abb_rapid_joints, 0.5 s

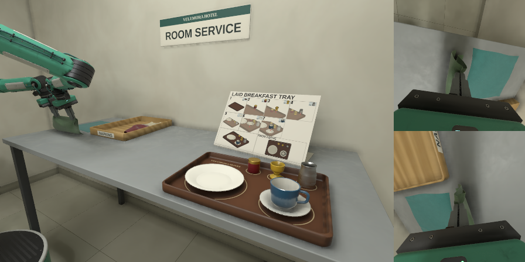R joints 61 28 -90 107 -135 82 -6, 528 -59 106, 28 0 -96, -96 2 -28, 2. L joints 44 34 -70 111 -142 89 157, 528 122 105, 28 0 -96, 96 -2 28, 2. Torso joints 789. Base. Camera -118 -1288 335, 83 49 -25, 51 -86 0
T_ROB_R: MoveAbsJ [60.8,27.8,-90.0,106.9,-135.2,82.2,-6.3], vmax, fine, tool0;
T_ROB_R: g_MoveTo 1.7;
T_ROB_L: MoveAbsJ [44.3,34.1,-69.8,110.7,-142.5,88.7,156.8], vmax, fine, tool0;
T_ROB_L: g_MoveTo 1.5;
Set_torso [788.6];
Set_base [0.0,0.0,0.0];

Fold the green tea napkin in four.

T_ROB_R: MoveAbsJ [57.3,28.3,-93.0,110.1,-142.7,81.7,-1.6], vmax, fine, tool0;
T_ROB_R: g_MoveTo 0.0;
T_ROB_L: MoveAbsJ [40.7,35.5,-73.1,113.8,-148.8,86.4,160.7], vmax, fine, tool0;
T_ROB_L: g_MoveTo 0.0;
Set_base [0.2,-0.1,0.0];
